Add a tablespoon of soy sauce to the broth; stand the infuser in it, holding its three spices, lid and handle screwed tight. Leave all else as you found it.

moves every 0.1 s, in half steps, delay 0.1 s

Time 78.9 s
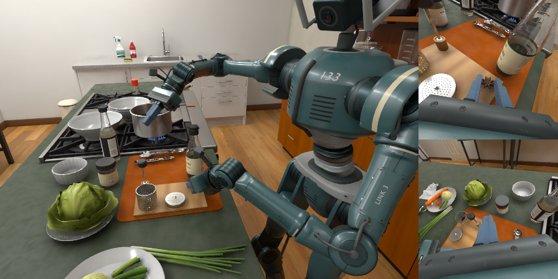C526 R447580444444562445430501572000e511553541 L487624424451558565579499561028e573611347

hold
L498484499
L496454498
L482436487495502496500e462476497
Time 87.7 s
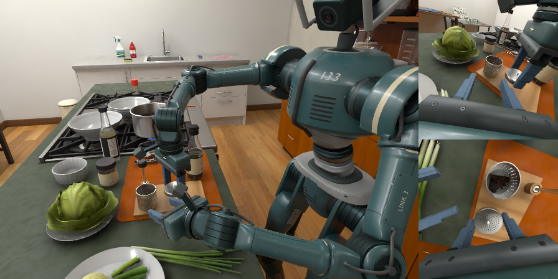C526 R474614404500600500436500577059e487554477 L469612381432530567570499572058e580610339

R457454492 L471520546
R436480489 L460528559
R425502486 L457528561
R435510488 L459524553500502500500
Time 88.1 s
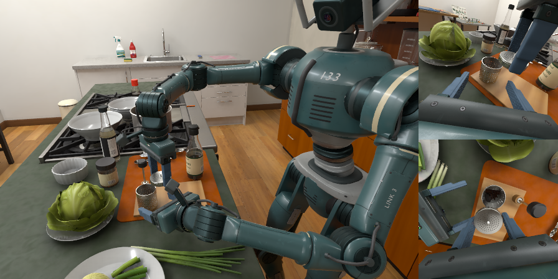C526 R463606402501600500436500577059e488550474 L462616391432530567570499572082e575611344

R451508492 L461520543e462496542
R473506496 L465516536
L470514530
L482508518
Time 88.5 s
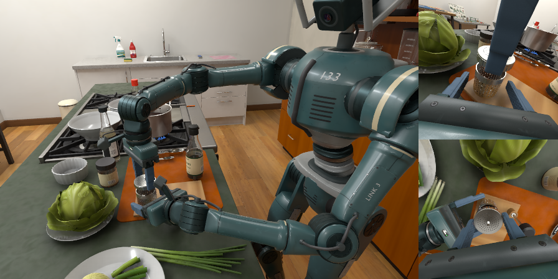C526 R454608401500600500436500577059e489551468 L454621401432530567570499571082e566610354

R500500500
hold
hold
L500500500500500500460
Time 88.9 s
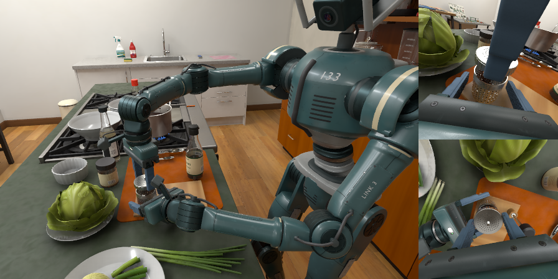C526 R454608401500600500436500577059e489551468 L453621402432530567570499571082e564609356

L500500500500500500460
L500500500500500500462
hold
hold
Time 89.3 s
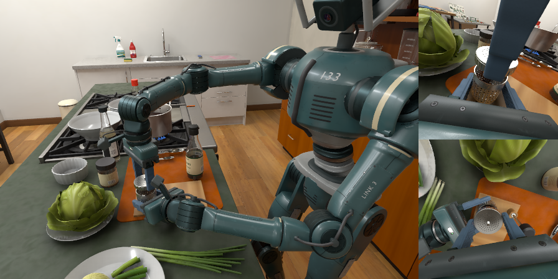C526 R454608401500600500436500577059e489551468 L453621403432530567570499571060e564609356

hold
hold
hold
R500510500
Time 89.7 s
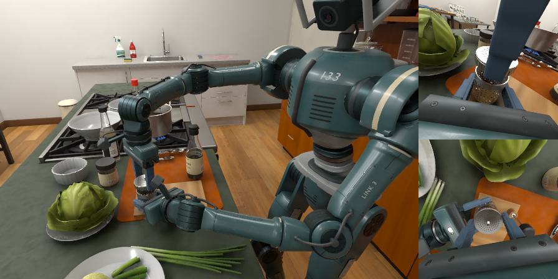C526 R454608401500600500436500577059e489551468 L453621403432530567570499571054e564609356

R502522501
R501524503e499502502
R499520502e500502500
R500514500
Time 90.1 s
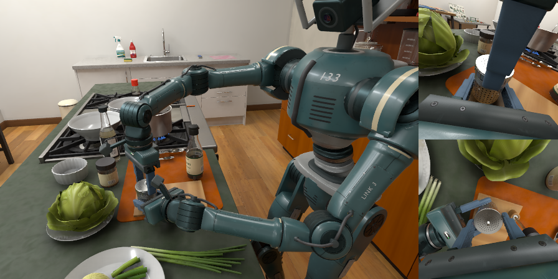C526 R455612401500600500436500577059e489552468 L453621403432530567570499571054e564609355

R502514501
R500516500
hold
hold
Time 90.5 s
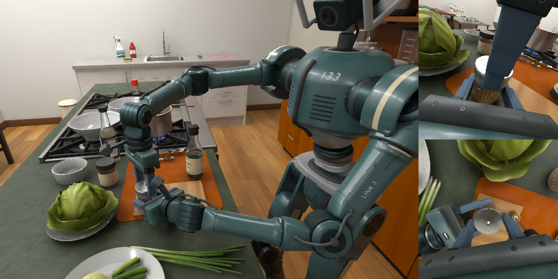C526 R454612401500600499436501577059e489552468 L453621402432529567570499571054e564609356

R500506500
R502498501
R502496501
R501496498
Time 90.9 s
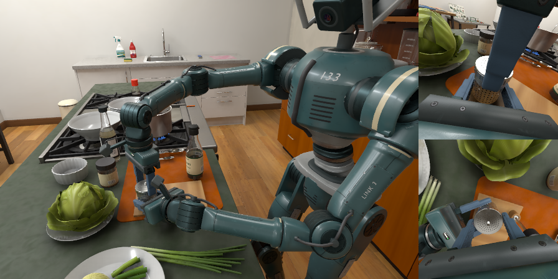C526 R455612401500600500436500577059e489552468 L453621403432530567570499571054e564609356

hold
hold
hold
hold
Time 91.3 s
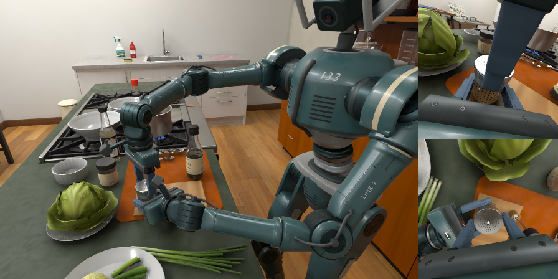C526 R455612401500600500436500577059e489552468 L453621403432530567570499571054e564609356

hold
R500502500
R500506500
R500508500
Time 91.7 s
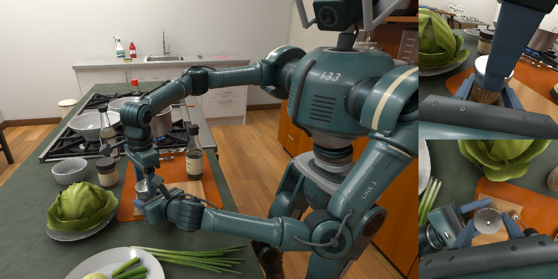C526 R455612401500600500436500577059e489552468 L453621403432530567570499571054e564609356

R500508500
R500508500
R501506498
hold
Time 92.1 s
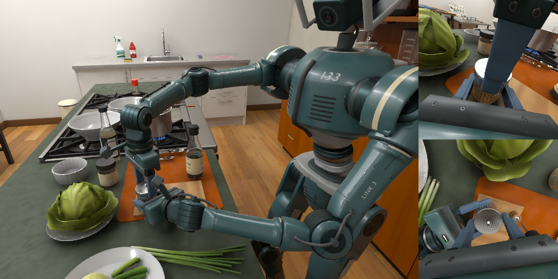C526 R455613401500600500436500577059e489553467 L453621402432530567570499571054e564609356

hold
R501504498500544500500
R501506498500590500500
R501506498498608499500e499500497
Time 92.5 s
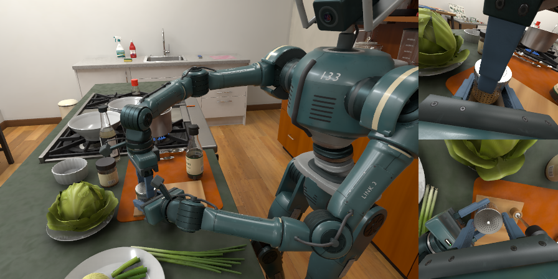C526 R455613401500600500455499590059e489553467 L453621402432529567570499571054e564609356

R501506498497608501500
R501504498499608502500
R501506498500608500500
R499506497497610501500e499500497
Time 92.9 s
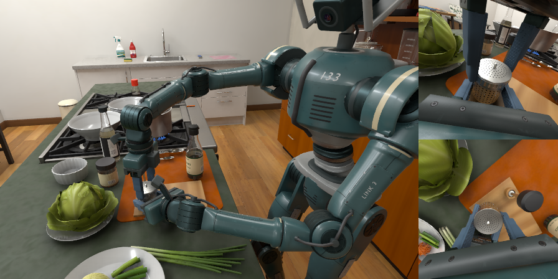C526 R455614401500600501525499597059e489553467 L453621402432529567570499571054e564609356

R499504497497610501500
R499506497497608501500
R499506497499608502500
R499504497499610502500e500500504
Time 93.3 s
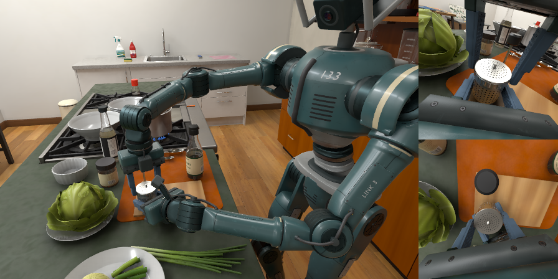C526 R455614401501600501588499548059e489553467 L453621402432529567570499571054e564609356

R499504497498610504500
R499504497498610504500 L500500500499500497500
R499506497500608504500e500498500
R498506499501608503500
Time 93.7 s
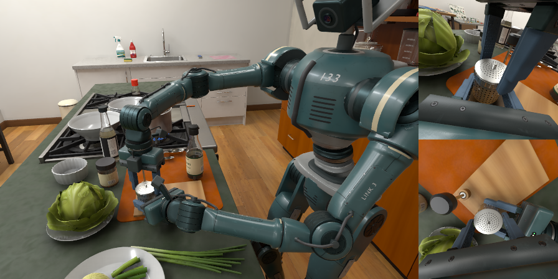C526 R455614401501600500595499469059e489554467 L453621402432529567570499571054e564610355

R498506499501610503500
R498506499501610503500
R498506499501608503500e500498500
R498506499501608503500
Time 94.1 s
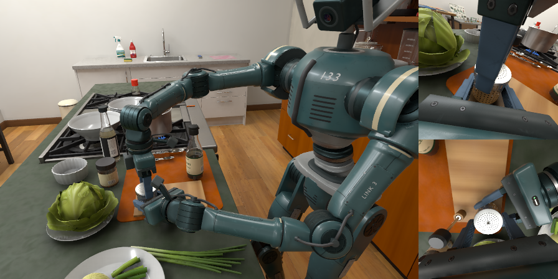C526 R455614401501600500533499406059e489554467 L453621402432529567570499571054e564609356

R498506499502610501500
R498506499502610501500
R497506501502608501500e502502496
R499506502500608500500
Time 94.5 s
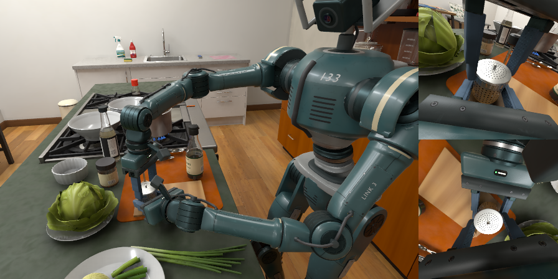C526 R455614401500600500454500411059e489554467 L453621402432530567570498571054e564610355

R499506502500602500500
R500504500502564501500
R500504500502524501500
hold
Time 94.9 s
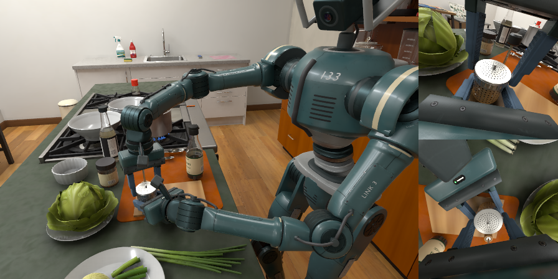C526 R455614401500600500413500451059e489555467 L453621402432530567570499571054e564609355

hold
R500504500501500498510
hold
R500504500500500500500
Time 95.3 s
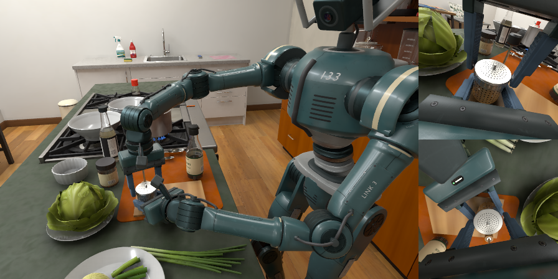C526 R455614401500600500412500452068e489555467 L453621402432530567570499571054e564609356

R500500500 L500500500
R500500500500492500500
R500500500500456500500e499490502
R500500500500418500500
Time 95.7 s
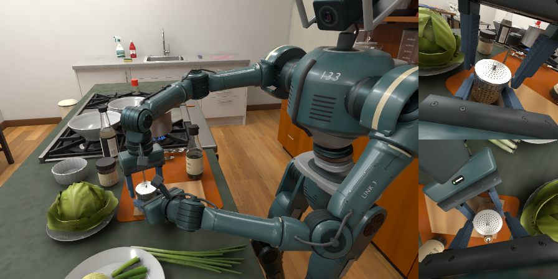C526 R455615401500600500416500446069e489555467 L453621403432530567570499571054e564609356

R499498502500400500500
R500500500501396498500
R500500500501396498500
R500500500500396500500e499492502
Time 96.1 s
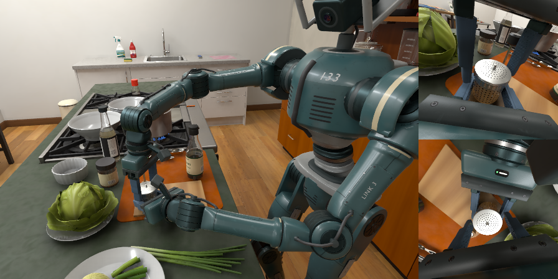C526 R455615401500600500466500406069e489555467 L453621403432530567570499571054e564609355

R500500500500396500500
R500498500500396500500
R500500500500398500500
R500502500501398498500
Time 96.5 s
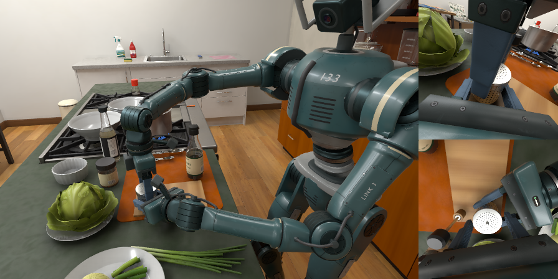C526 R455614401500600500551500414069e489554467 L453621403432530567570499571054e564610355

R500500500501396498500e501496494
R500500500500396500500
R500500500499396502500
R500502500500396500500
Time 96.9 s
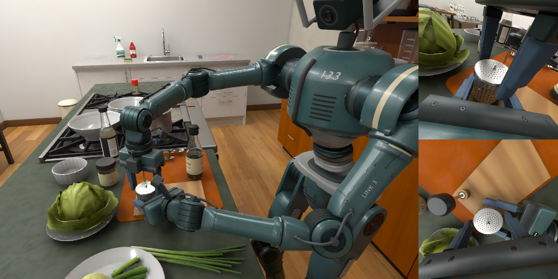C526 R455615401500600500597500475069e489554467 L453621402432530567570499571054e564608356

R500500500500396500500e498494499
R500500500500396500500
R500498500502396501500
R500500500500396500500
